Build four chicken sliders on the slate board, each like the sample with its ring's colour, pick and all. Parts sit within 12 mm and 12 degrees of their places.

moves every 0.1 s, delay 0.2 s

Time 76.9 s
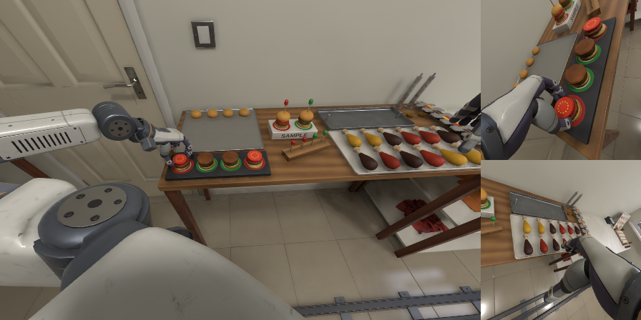C547 R616551321500600500561500579096t515488623i521606624m504606625r487607622l472604602e628540232 L448602350500600500434500425046t515484624i524424625m507423625r490459559l478460554e376536274 E538547

L498484531r500500504
L498489546t500503500l501501503
L498495555r500500502
L498499560r500500502l500500501
L498501560l500500501
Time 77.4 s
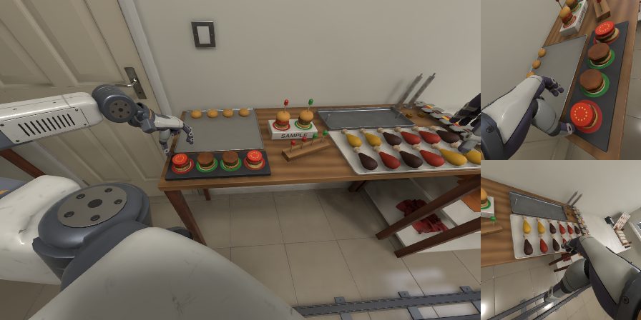C547 R616551321500600500561500579096t515488623i521606624m504606625r487607622l472604602e628540232 L447595361500600500434500425072t514497624i524410625m507410625r490459563l478461558e377537282 E538547

L497502560
L497503560r500501501
L497505560
L498506560
L498507559
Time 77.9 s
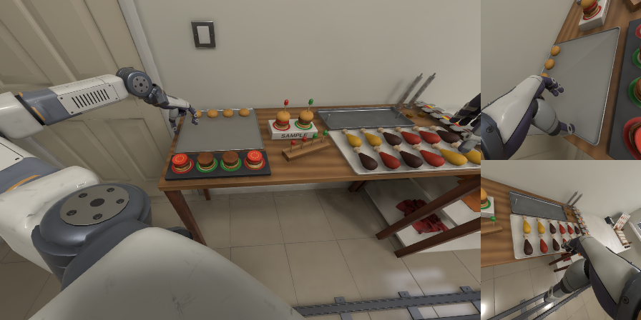C547 R616551321500600500561500579096t515488623i521606624m504606625r487607622l472604602e628540232 L446595390500600499434500425072t514497625i524410625m507410625r490459565l479461559e383543306 E538547

L497508559
L497509560
L497509557
L498510550
L498510541e538508531
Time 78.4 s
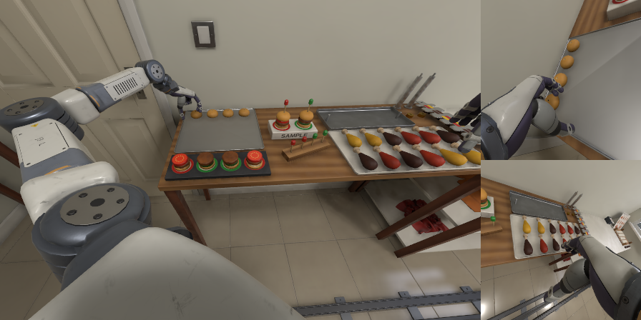C547 R616551321500600500561500579096t515488623i521606624m504606625r487607622l472604602e628540232 L444599420501600499434500425072t514497625i524410625m507410625r490460566l479461559e397553328 E538547

L498510528
L498507516
L499505507
hold
hold
